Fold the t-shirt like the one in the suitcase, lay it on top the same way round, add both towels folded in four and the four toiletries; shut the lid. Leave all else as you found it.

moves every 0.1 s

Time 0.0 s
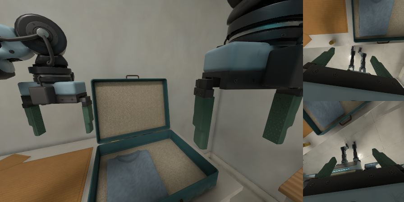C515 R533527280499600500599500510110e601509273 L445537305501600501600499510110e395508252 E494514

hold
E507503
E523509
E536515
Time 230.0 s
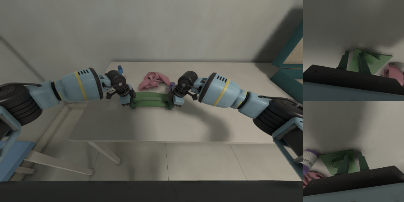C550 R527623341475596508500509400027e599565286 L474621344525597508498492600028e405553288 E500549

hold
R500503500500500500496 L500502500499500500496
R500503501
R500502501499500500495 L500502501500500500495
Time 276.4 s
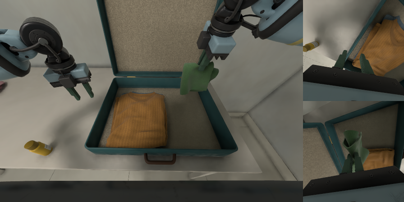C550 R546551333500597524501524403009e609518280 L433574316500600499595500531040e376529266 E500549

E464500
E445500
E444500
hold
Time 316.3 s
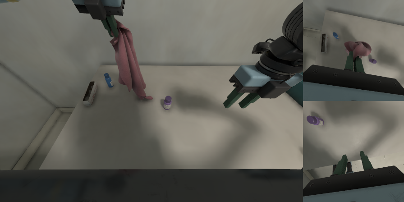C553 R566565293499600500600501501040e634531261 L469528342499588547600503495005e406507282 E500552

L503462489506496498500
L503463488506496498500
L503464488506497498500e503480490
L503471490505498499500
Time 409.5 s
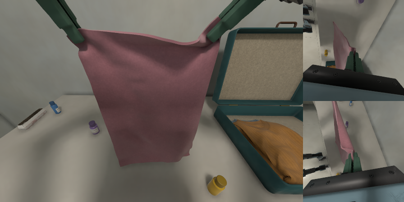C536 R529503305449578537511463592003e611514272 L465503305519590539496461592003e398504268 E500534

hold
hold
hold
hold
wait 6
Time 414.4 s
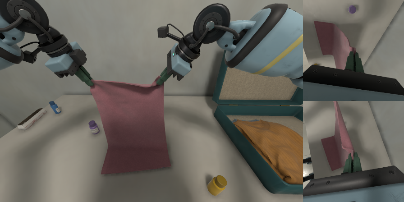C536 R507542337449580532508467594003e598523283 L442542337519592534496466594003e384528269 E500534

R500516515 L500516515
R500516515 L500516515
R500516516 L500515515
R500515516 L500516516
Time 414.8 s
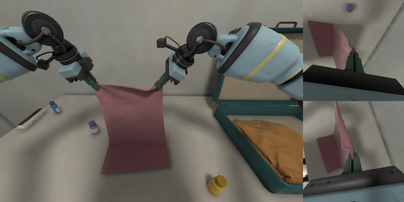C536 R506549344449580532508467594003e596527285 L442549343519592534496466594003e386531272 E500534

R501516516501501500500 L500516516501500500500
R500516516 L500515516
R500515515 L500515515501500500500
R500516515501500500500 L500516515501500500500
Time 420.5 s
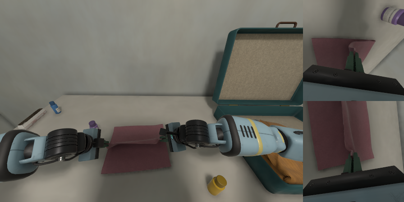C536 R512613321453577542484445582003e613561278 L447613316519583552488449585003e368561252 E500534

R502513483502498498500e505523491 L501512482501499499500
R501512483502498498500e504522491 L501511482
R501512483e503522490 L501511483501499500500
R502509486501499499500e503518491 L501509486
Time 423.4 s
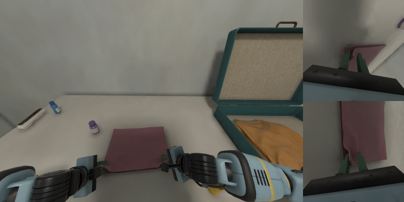C536 R514625303454576546475440576022e615586265 L448625298517580558484444581022e366568244 E500534

R503500496499499500500 L496500498499501499500
R507499492498499500500 L491500495497501498500
R510497488497500500500 L487499491496501498500
R512495485496500499500 L485498490494502498500
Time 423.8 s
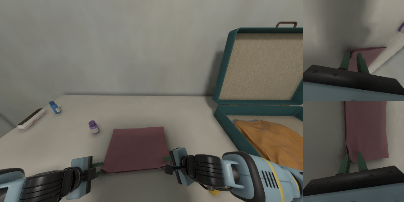C536 R517624300454578543474442577022e618585263 L444625295520582554484448584022e363565240 E500534

R511493487496499499500 L484498492493503498500
R509492491496498498500 L486497496493502498500
R506490495496498497500 L488495498493503499500
R505488497496497497500e502485507 L490492500493504501500
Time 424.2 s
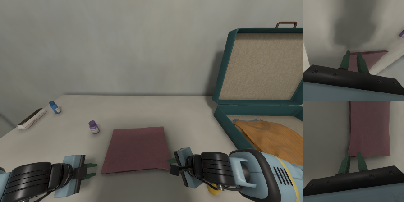C536 R521620296456582537470447580022e621581262 L439623293524586544487458590022e359559233 E500534

R504486498497496496500 L491488500494504502500
R504483498497496496500 L491484500494503502500
R503480498497497496500 L492481500493503501500
R502479498497497496500 L493480501493504501500
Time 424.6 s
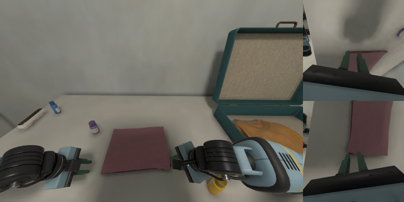C536 R522612295459586532463453580022e621574266 L435615293525591535493466594022e358555231 E500534

R501482499498497497500 L495482500495504501500
R501487499498498497500 L497486500496502501500e500493502
R500493499 L499493500498501501500e500493503
Le500496502
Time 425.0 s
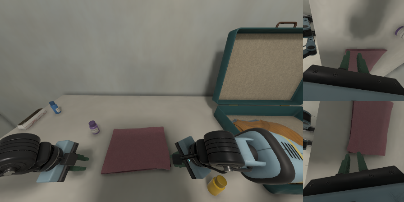C536 R523608295461588529460456580022e620571269 L434610293524592530496470595022e358552232 E500534

hold
hold
R498500501501498499500 L503498505500503501500
R495500501501496497504 L506497511499506502504
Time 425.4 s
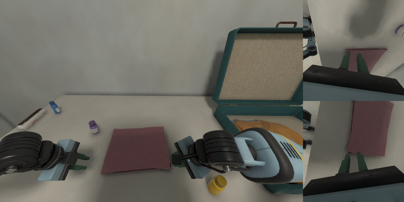C536 R522608295462588529458456579023e619571269 L435610295525593529499470595022e359552233 E500534

R491500502502493495500 L508496518499510503500
R488500503502492494503e485494515 L511496522498513504504
R487500502503491494500 L513495524498513505500
R488500502503491494503 L513495524499513505503
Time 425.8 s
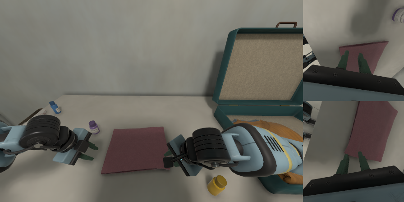C536 R517608296466590528445457571032e613569275 L440608304523595522518473595033e363553245 E500534

R488500502503491494500 L514497523499514505500
R487499502503491494503 L514497523499514504503
R487499502503491493500 L513498522499514504500
R487500502503491493503 L513498522499514505503
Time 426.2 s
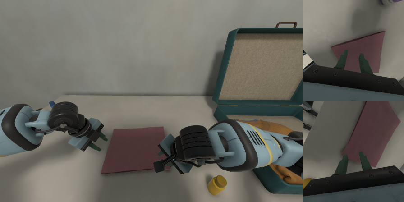C536 R512608297470591528433459562035e605568281 L445607313522596516537477590036e371553258 E500534

R487500503503491494500 L514499521498514505500
R488500503502491494503 L514500520498514505503
R487500503502491494500 L514500520499513505500
R487499503503491494503 L514500520499513504503
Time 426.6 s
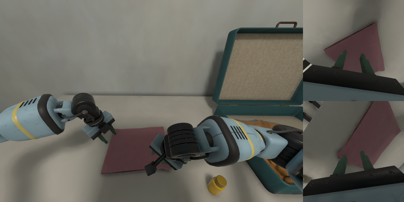C536 R506608298476593528421465549044e597566285 L451607323516598509558483579045e380553269 E500534

R487500503503491493500 L514500520499514504500
R487500503503491493500 L514500520499514505500
R486500503502491494500 L515501519498514504500
R486501503501491494505e481491508 L517501519497514502505
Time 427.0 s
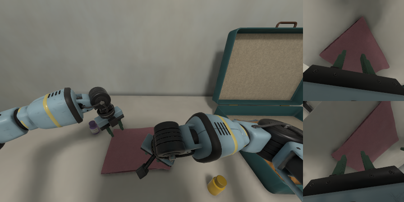C536 R500608299481594528412471537049e589563289 L458607331512599503575489565050e391553278 E500534

R484502504501491494500 L519502519496514501500
R483503504501490494500 L521503520496514501500
R483504504501490493500 L523505520496514501500
R483505504501491493505 L523507520496513501505
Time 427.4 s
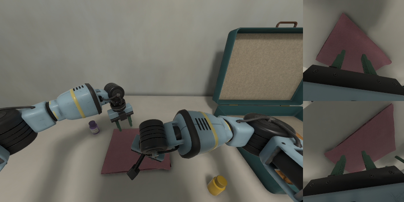C536 R494609301486595528405479525049e579560292 L466608339511599495586493551050e406553286 E500534

R482506504500491494500 L523509519496513501500
R483508505500491494500 L522510518496514501500
R485510504501491493500 L520511516496514501500
R487510504501490493505 L517512514496514502504
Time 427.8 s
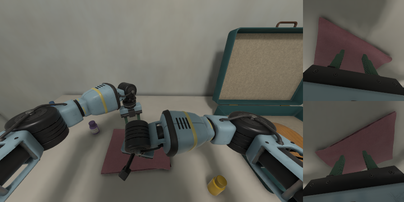C536 R486613303493596527401490509059e568560293 L476612347507599485595498530059e425555292 E500534

R489511503501490494500 L514514511496514502500
R492513502501491494500 L511515508496514501500
R495517501500493495500 L506518504497511501500
R498521501500495496500 L503521502498508501500
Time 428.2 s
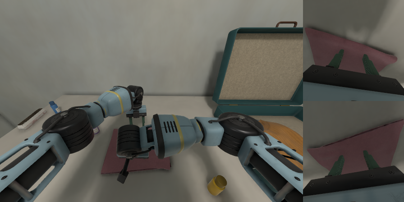C536 R483620304498596527400498497059e562561293 L480620350502598479599501513059e445558292 E500534

R499523500500497498500 L501524501499505500500
R500521500 L500522501
R501513500 L499513501
hold
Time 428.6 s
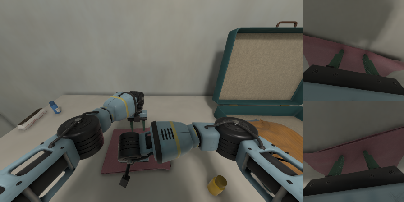C536 R483627303498596527400499495059e561565292 L480627350502598478600500509059e452562291 E500534

R500500500 L500500500
hold
hold
hold
R500502500 L500502500
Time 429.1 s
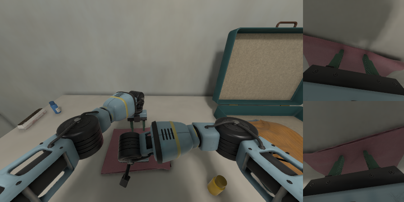C536 R483627304498596527400499495059e561565292 L480627350502598478600500509059e452562291 E500534

R500503500 L500503500
R500504500 L500503500
R500504500 L500503500
R500505500 L500504500
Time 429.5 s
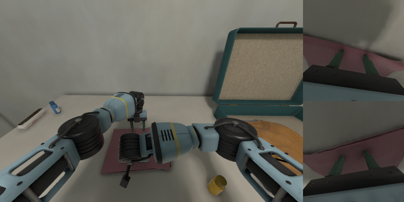C536 R483628304498596527400499495059e561566292 L480627350502598478600500510058e452562291 E500534

R500505500500500500494 L500504500500500500495
hold
L500504500499500500495
R500503500500500500497
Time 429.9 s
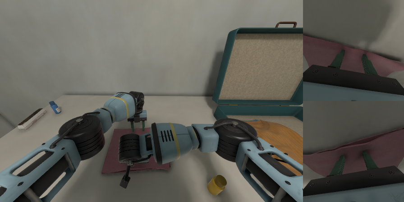C536 R483629304498596528400499496053e561566292 L480628351502598478600500510053e454562291 E500534

hold
R501504501
R501504501499500499494 L500504500500500501492
hold
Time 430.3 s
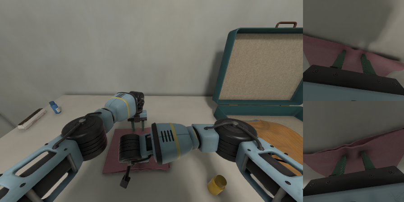C536 R483629304498596528400499496045e561566292 L480628351501598478600501510045e455562290 E500534

L500504500500500500500
hold
R500504500500500500493 L499504500500500500493
hold
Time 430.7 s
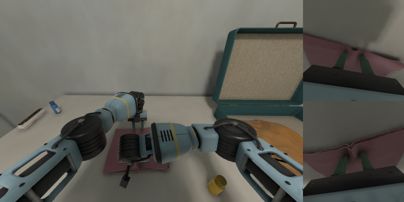C536 R483629304498596528400499496038e561566292 L480628351501598478600501510039e454562291 E500534

R501504500500500500497 L499504500500500500497
hold
R501504501499500499494 L500504500499500500494
hold
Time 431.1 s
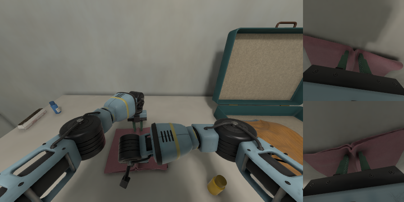C536 R483629304498596528400499496030e561566292 L480627351502598478600500510030e455562291 E500534

hold
R501504500500500500500
R501504500500500500492 L500504499500500500493
hold
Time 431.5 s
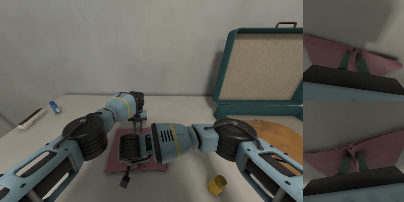C536 R483629304498596528400499495024e561566292 L480627351502598478600501510024e455562291 E500534

hold
hold
R501504501500500500492 L500504500500500500492
hold
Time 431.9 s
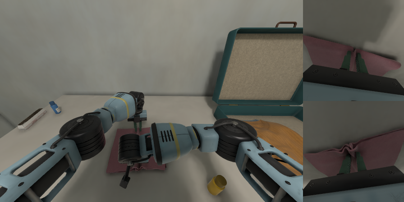C536 R483628304498596528400499495018e561566292 L480627351502598478600501510017e453562291 E500534

R501504501499500499492 L500504500499500500492
hold
R501505500500500500494 L500504500500500500494
R501504500500500500494 L500504500500501500494
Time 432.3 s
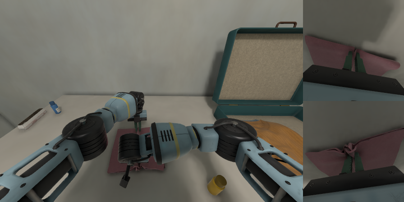C536 R483628304498596528400499495010e561566292 L480627351502598478599501510010e455562291 E500534

R501504500499500499495 L500504500500500500495
R501505500499500499495 L500504500500500500495
R501504500 L500504500500500500495
hold
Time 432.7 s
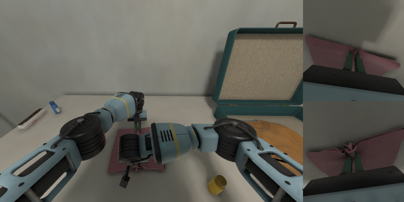C536 R483628304498596528400499496009e561566292 L480628351502598478600501510009e454562291 E500534

hold
hold
R501498500 L500498500
R501490500 L500490500
R501479499499499500500 L500480500
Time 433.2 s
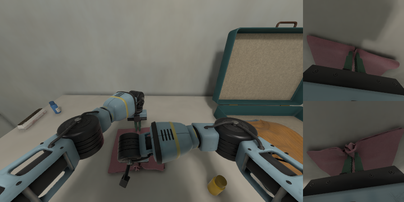C536 R483626304498596528400500496009e561565292 L480626350501598478600501510009e451561291 E500534

R500470499 L500471500
R500467498 L500468500
R500467499 L500468501
R500467499 L500468500
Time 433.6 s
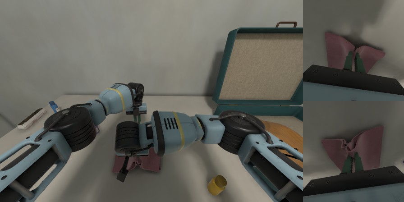C536 R483613304498596527400499495009e562558293 L480613350502598478600501510009e447555292 E500534

R500467499 L500467500500501500500
R500465499 L500466501
R500464499 L500465501
R500465499 L500464501
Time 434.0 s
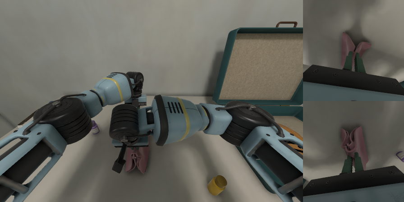C536 R483600304498596527400499495009e562550294 L480600350502598478600500509009e446547293 E500534

R500467499 L500466501500499500500
R500471499499498499500 L500470501500498500500
R501476498499495499500 L500475500500495499500
R504480499500492498500e505483499 L499479500501492498500
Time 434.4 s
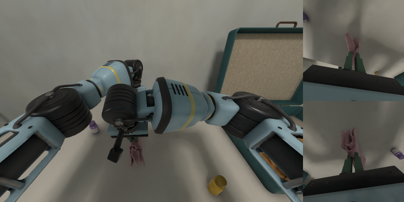C536 R484585303498596527400500492009e561543294 L480585350503597478599500512009e447540292 E500534

R509482499500490498500e509477498 L498482499501489498500
R513483499499489497500e515475497 L497483498501488498500
R516485499499488497500 L497485496501488498500
R518486500500488497500 L497486496501487497500
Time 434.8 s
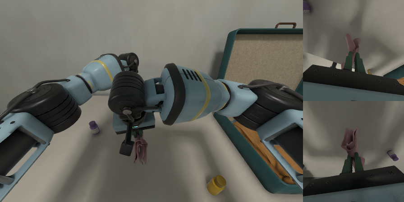C536 R488580304498596527402504479008e567535293 L480580349508598480597497526009e439538293 E500534

R520488500500488497500 L496488495501487497500
R521488501500488497500 L496488495501488497500
R521489501499488497500 L497489495501488497500
R520490501499488497500 L497490495501487498500
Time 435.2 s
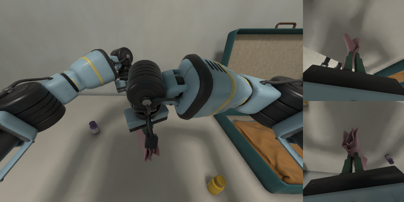C536 R496575304497596527408507462008e576533292 L478574347516597483590493542008e429537292 E500534

R518491501500488497500 L497491495501487498500
R517492502500488497500 L498492495502487498500
R517493503500489497500 L499492495502487498500
R518493503500489497500 L500493495502487498500
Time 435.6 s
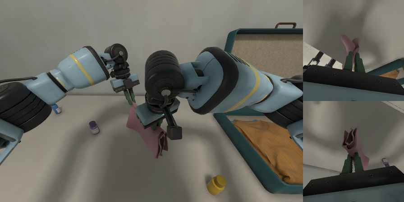C536 R504570306495596527417511446008e583533291 L478570344522597489579489560008e421537290 E500534

R518493504501488497500 L500493495502487499500
R518494504501488498500 L500494495502487499500
R518495505500488498500 L500494494502487499500
R518495505500488497500 L501495494502487499500
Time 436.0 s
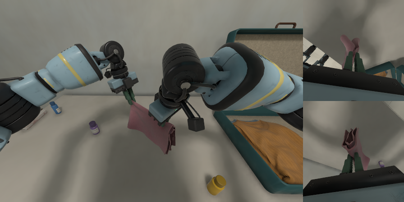C536 R512568308492596528428514432008e591533288 L479568340526596495567486572008e414536289 E500534

R518495506500488497500 L502495494502487499500
R518496506501488497500 L502495494501487498500
R518496506501489497500 L502495493502486498500
R517497506500489497500 L501496493502486499500
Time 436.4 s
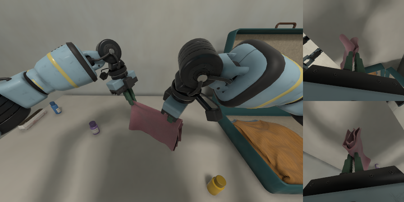C536 R518566311491595529440517422008e598533286 L481566337529596501555483582008e410536287 E500534

R517497507500488497500 L501497494502487499500
R518498507501488498500 L502498494501487500500
R518498507501488498500 L503498493501486500500
R518498507500488498500 L504498492501486501500
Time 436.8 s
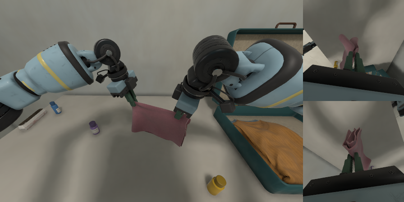C536 R524564314488595528454520413008e604535283 L483564334529595508539480590008e407535286 E500534

R518497508500488498500 L504497493502486501500
R518497508500488498500 L505497492502487501500
R518498509501489497500 L506498491501487500500
R518499509501489497500 L507499491501486500500
